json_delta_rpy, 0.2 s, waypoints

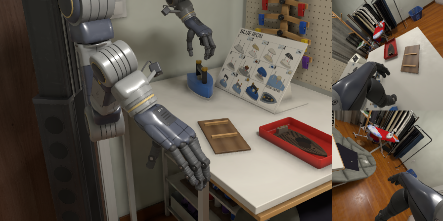R 302 -420 1040, 0 0 -100, 94 -34 0, 96, tips 15 -12 123, 21 106 124, 4 106 125, -13 107 122, -28 104 102. L 286 361 1052, 0 0 -100, -87 50 0, 57, tips 15 -11 124, 24 -83 126, 6 -84 125, -10 -40 66, -22 -39 60. Base. Camera 394 -1030 1441, -16 90 -41, 99 16 -4

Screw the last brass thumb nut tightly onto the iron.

{"right": {"position": {"x": -0.1, "y": 0.3, "z": 0.1}, "rotation": {"roll": -0.3, "pitch": 0.1, "yaw": 0.4}}, "left": {"position": {"x": -2.8, "y": -31.2, "z": 4.7}, "rotation": {"roll": 0.0, "pitch": 0.1, "yaw": 6.5}, "thumb": {"thumb_x": 0.3, "thumb_y": -0.4, "thumb_z": 0.0}, "index": {"index_x": 0.0, "index_y": -0.2, "index_z": 0.0}, "little": {"little_x": 0.7, "little_y": 0.1, "little_z": -0.4}}, "base": {"forward": 0.1, "left": -0.1, "turn_left": 0.0}}
